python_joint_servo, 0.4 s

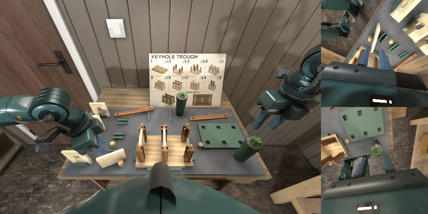R joints 97 77 -90 124 -85 95 -133, 356 -325 230, 0 0 -100, 0 -100 0, 42. L joints 88 67 -97 137 -98 74 7, 324 197 157, 7 -16 -98, 90 43 0, 28. Torso joints 445. Base. Head 0 45. Camera 110 1 556, 71 0 -71, 0 -100 0
right.servo_j([1.692, 1.352, -1.568, 2.157, -1.480, 1.660, -2.330])
right.gripper.move(0.042)
left.servo_j([1.540, 1.161, -1.698, 2.389, -1.711, 1.295, 0.114])
left.gripper.move(0.028)
torso.move(0.445)
base.move(0.000, 0.000, 0.000)
head.move(0.002, 0.785)

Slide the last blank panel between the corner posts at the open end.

right.servo_j([1.692, 1.351, -1.568, 2.157, -1.480, 1.661, -2.329])
left.servo_j([1.480, 1.179, -1.749, 2.373, -1.792, 1.222, 0.060])
